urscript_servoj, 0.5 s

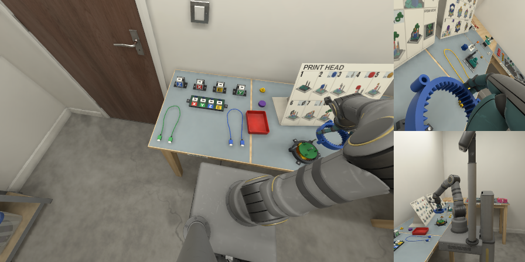R joints 65 15 32 115 -61 42 93, 365 -320 149, -1 -1 -100, 7 -100 1, 81, tips 14 -21 97, 18 99 99, 3 99 100. Torso joints 595. Base. Camera 2 170 686, 46 9 -89, 19 -98 0
servoj([1.1424, 0.2647, 0.5518, 2.0111, -1.0561, 0.7379, 1.6216])
rq_move(0)
set_thumb([0.014, -0.021, 0.097])
set_index([0.018, 0.099, 0.099])
set_middle([0.003, 0.099, 0.100])
set_torso([0.595])
set_base([0.000, 0.000, 0.0000])

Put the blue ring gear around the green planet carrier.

servoj([0.9889, 0.3810, 0.4934, 1.9905, -1.0511, 1.0175, 2.0724])
set_thumb([0.013, -0.018, 0.098])
set_index([0.017, 0.085, 0.104])
set_middle([0.004, 0.093, 0.101])
set_base([0.000, 0.000, -0.0001])
